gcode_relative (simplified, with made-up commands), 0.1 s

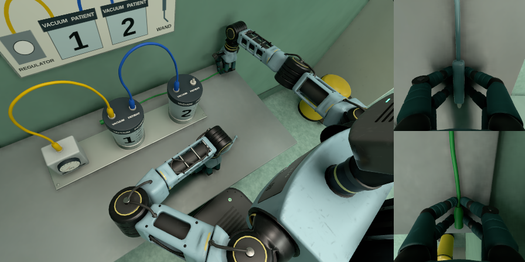R 623 -367 16, 0 2 -100, 98 -20 0, 2, tips 19 -9 132, 19 9 132, -19 11 130, -19 -14 131. L 319 41 15, 0 0 -100, -99 16 0, 12, tips 18 13 130, 19 -16 130, -19 -15 130, -19 14 130. Base. Camera 199 343 831, 27 -40 -88, -67 -73 13

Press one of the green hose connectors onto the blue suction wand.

T1 G91 G1 X0.0 Y0.0 Z0.0 A0.0 B0.0 C0.0 S0.0
T2 G91 G1 X0.0 Y0.0 Z0.0 A0.0 B0.0 C0.0 S0.0
